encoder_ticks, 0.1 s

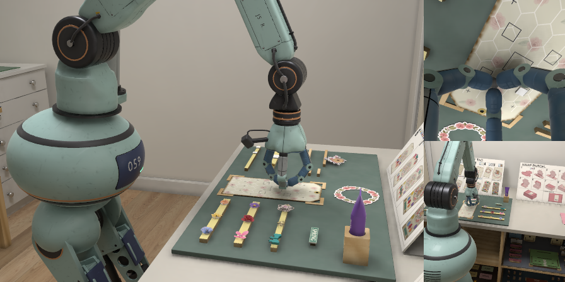R joints 1 41 109 1 25 -92, 461 -9 31, 0 0 -100, -1 100 0, 9, tips 0 -11 132, 10 5 133, -13 7 133. Torso joints 303. Base. Camera 588 -985 446, -28 91 -30, 96 29 -2
2062,2512,3286,2059,2328,996,9,0,-11,132,10,5,133,-13,7,133,303,0,0,2048

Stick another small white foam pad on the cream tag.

2072,2527,3273,2053,2325,992,0,0,-10,131,7,4,131,-9,5,131,303,0,0,2048
